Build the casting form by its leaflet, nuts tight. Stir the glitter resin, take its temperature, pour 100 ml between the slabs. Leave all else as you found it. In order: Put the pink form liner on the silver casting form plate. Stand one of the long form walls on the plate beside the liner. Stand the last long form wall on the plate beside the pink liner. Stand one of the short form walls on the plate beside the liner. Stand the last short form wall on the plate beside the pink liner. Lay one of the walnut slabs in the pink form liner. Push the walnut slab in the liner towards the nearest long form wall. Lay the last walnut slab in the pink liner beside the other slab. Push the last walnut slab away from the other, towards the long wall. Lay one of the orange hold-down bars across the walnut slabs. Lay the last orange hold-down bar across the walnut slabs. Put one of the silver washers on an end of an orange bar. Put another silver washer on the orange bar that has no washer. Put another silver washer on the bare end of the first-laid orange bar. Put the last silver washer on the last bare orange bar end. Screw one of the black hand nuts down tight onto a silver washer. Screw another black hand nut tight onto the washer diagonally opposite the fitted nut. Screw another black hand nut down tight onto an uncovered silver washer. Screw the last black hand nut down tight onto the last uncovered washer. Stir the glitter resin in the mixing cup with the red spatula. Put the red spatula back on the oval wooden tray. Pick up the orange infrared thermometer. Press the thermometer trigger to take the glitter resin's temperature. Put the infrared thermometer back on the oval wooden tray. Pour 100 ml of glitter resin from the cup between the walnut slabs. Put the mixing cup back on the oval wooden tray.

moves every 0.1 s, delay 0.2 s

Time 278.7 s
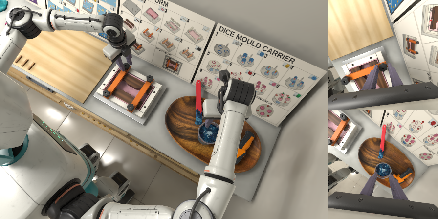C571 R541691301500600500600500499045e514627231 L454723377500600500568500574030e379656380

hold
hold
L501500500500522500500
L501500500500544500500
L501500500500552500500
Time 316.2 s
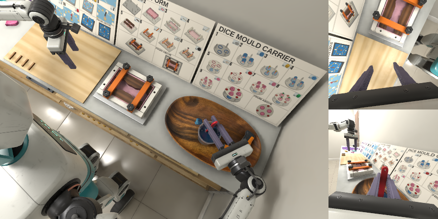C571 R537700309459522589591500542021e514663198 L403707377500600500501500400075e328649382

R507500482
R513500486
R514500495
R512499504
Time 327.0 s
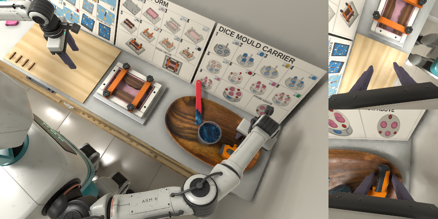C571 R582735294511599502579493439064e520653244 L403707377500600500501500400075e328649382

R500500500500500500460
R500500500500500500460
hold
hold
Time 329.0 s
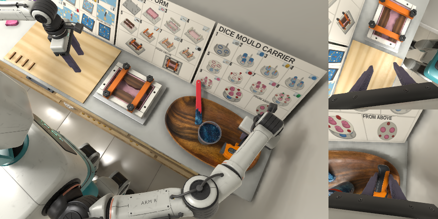C571 R583726294511599502579493439040e519649243 L410706371507599490501490400075e331650383

R486464498506514506500 L525497479490500493500
R481478497508520509500 L526497480490500493500
R478487497509522511500 L526497480491500493500e509502502
R477489497509522512500 L525497480491499493500
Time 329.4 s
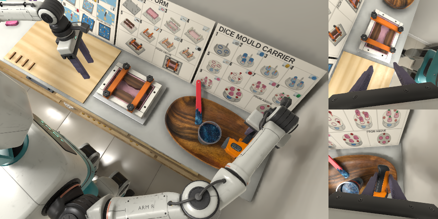C571 R579708293508599507571499430040e518641239 L421705362516596476499476403075e336652384

R477490497508522513500 L525496479490500492500
R477490497507522513500 L525496480490500492500
R477491497506521514500 L526496480490500493500
R478491497506521515500 L526496480491500493500
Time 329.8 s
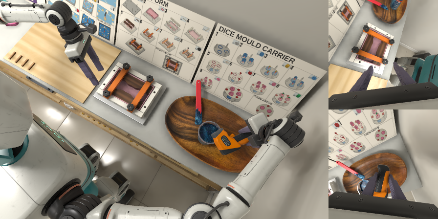C571 R570703292495598519542520411040e519640227 L433703352526589463496463407075e341654385

R478492497505521515500 L525496480491500493500
R478492497504521516500 L525496481490499493500e510509502
R477492497504520517500 L525496480490499493500e511508501
R478493497504520518500 L525496480491500493500
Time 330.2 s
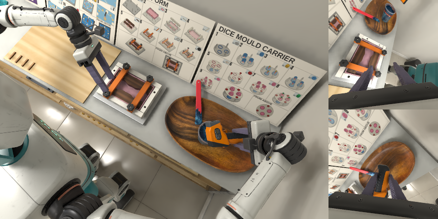C571 R560699291483593532506533406040e518642217 L444702344534580451491450414075e347659386

R478493496503519518500 L525495480491500492500
R478493496502519519500 L525495480490500492500
R477493497501518519500e495505481 L524496481490500493500
R478494497500517520500 L525495481491499493500
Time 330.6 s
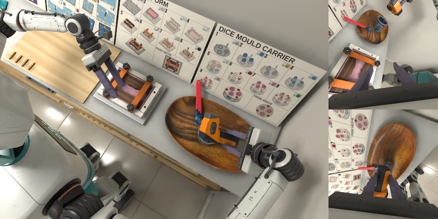C571 R550696290472585544468535412040e516646207 L455700335542568440486440422075e352663386

R478495496500517521500 L525495481491499493500
R478496496500517521500 L525496481491500493500
R479495496499516521500 L525495481490500493500
R479495496499515522500 L524495481490499493500
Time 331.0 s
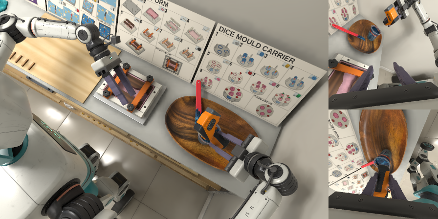C571 R541694288461575554437521425040e514649199 L466698326549554431479431431075e359670385

R478496496498514522500 L524494482491499493500
R478497496498513523500 L524494482491500493500e517518492
R479497496497512523500 L524495481490500492500e518519490
R479498495497511524500 L524496481490500493500e518521488
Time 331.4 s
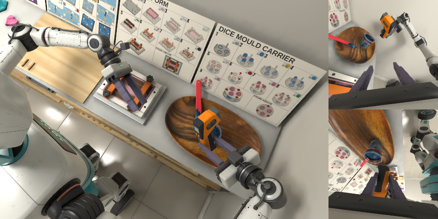C571 R531692287453562563418496443040e510655191 L477695318553538425472424442075e367679382

R479498495497510524500 L524494482491499493500e519523485
R479498495496510524500 L524494482491499493500e519524483
R479498496495509524500 L524495482490500493500e520523481
R479499496495508525500 L524495482490500493500
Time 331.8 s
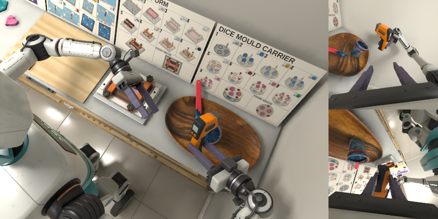C571 R522691285445546570417463459040e506660185 L487693309556521420464419453075e376688376

R479500495496507525500 L524495482491499493500
R479500494496506525500 L524495482491499493500
R480500495495505525500 L523495482491499493500
R482500496495504523500 L521495484491499494500
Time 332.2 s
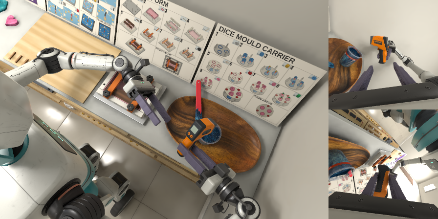C571 R513691283440530574432431473040e501665179 L498691301557503418455418465075e385698367

R488500497497502514500 L513497490494500497500
R496500498499501505500 L504499497498500499500
hold
L500500501
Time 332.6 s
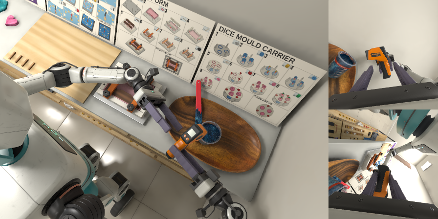C571 R505691281438515577456412482040e497667175 L506689295557488419448418475075e393704356

L501500498
L506499491501498501500
L510498484501496502500
L511497482501496502500e506495499
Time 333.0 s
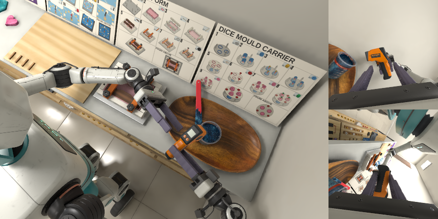C571 R505691281438515577457412482040e497667175 L506689295557488419448418475075e393705355

L510498485501497501500e507495498
L509498487e508496496
L508499489
L507499490
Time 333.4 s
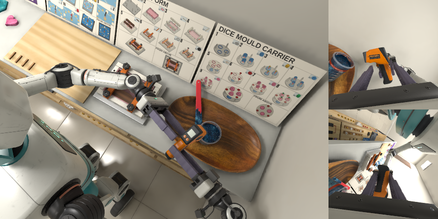C571 R505691281438515577457412482040e497667175 L511688288562491422451417471075e396703354

L507499491
hold
hold
L500500501
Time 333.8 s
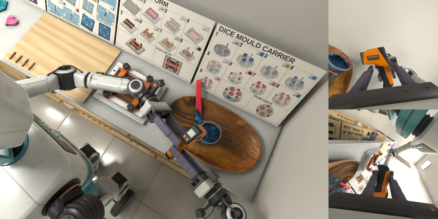C571 R505691281438515577456412482040e497667175 L514687283562491422452417471075e399702351

L500500500500500500496
hold
hold
hold
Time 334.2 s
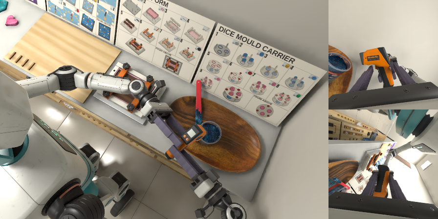C571 R505691281438515577456412482040e497667175 L514687283562491422452417471075e400702351

L500500500500500500496
hold
L500500500500500500496
hold
